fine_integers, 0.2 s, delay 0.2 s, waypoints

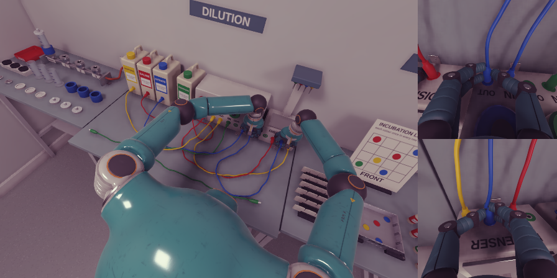R 647 -91 48, 20 12 -97, -15 98 9, 1, tips 0 -9 140, 12 2 145, -12 16 147. L 622 63 54, 25 -2 -97, -15 99 -6, 7, tips 0 13 144, 12 -9 146, -12 -13 146. Base. Camera -86 -55 784, 58 28 -76, 52 -85 8
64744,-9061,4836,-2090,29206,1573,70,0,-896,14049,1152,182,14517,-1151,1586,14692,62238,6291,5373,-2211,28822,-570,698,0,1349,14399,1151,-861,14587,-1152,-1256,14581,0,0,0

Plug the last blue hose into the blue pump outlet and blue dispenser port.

66273,-8990,4994,-1946,28941,1668,0,0,2484,11530,1152,-3192,12051,-1151,-2154,12494,64193,7220,5174,-2387,28779,-565,0,0,734,14202,1151,-160,14395,-1151,-744,14469,-23,-41,0
